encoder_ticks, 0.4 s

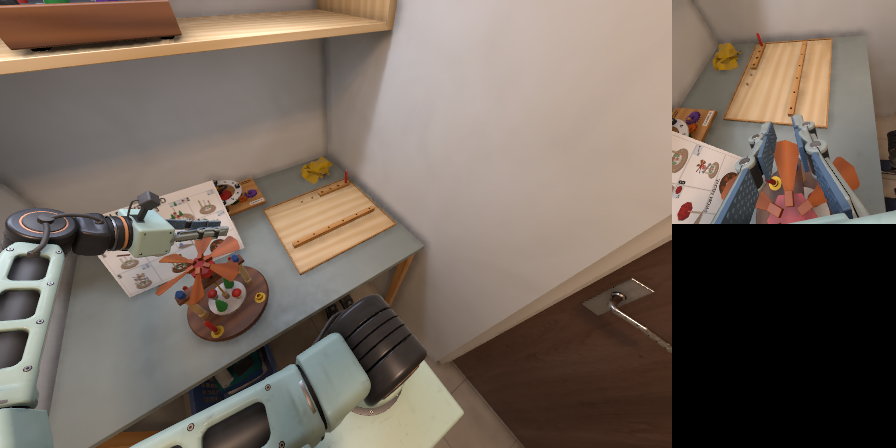R joints -92 81 -96 97 34 73 69, 478 156 346, 28 -72 -64, -93 -36 0, 24. Torso joints 435. Base. Camera -13 93 789, 56 -35 -75, -53 -85 0
999,2968,957,3148,2436,2881,2833,24,435,0,0,2048

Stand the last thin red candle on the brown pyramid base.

1070,2970,1002,3249,2484,2684,2730,24,434,0,0,2048
